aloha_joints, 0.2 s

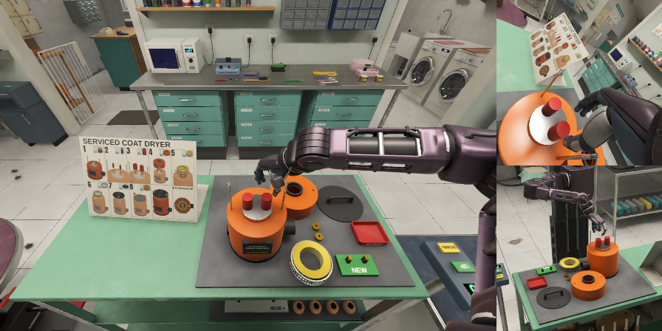R joints 106 49 -109 119 68 -52 49, 486 -89 263, 0 0 -100, 86 52 0, 43, tips 13 12 105, 20 67 106, 5 67 105, -8 34 56, -18 33 50. Torso joints 744. Base. Camera 135 -9 652, 75 -6 -66, -8 -100 0
[1.846, 0.851, -1.894, 2.083, 1.192, -0.906, 0.855, 0.53, 0.013, 0.012, 0.105, 0.020, 0.067, 0.106, 0.005, 0.067, 0.105, -0.008, 0.034, 0.056, -0.018, 0.033, 0.050, 0.744, 0.000, 0.000, 0.000]

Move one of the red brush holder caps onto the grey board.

[1.800, 0.842, -1.938, 2.082, 1.097, -0.866, 0.915, 0.53, 0.013, 0.012, 0.105, 0.020, 0.067, 0.106, 0.005, 0.067, 0.105, -0.008, 0.034, 0.056, -0.017, 0.033, 0.050, 0.744, 0.000, 0.000, 0.000]
